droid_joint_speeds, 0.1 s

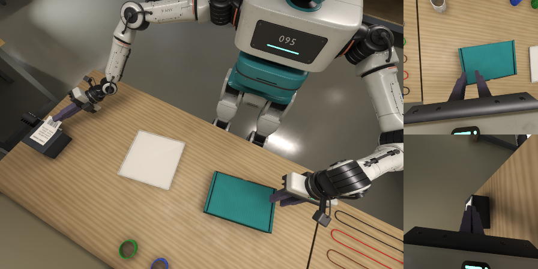R joints 70 71 -122 60 -37 -36 -111, 555 -766 85, 78 -58 -23, -19 12 -97, 2. L joints 70 35 -59 91 72 -96 53, 545 161 161, 15 -16 -98, 6 -98 17, 27. Torso joints 362. Base. Camera 708 -65 809, -40 -13 -91, -37 93 3

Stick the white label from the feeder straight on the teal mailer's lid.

[0.33, 0.40, 0.07, 0.46, 0.10, 0.13, -0.48, 1.00, 0.01, -0.02, -0.01, -0.03, -0.01, 0.00, -0.01, 0.79, 0.000, 0.000, 0.000, 0.00]
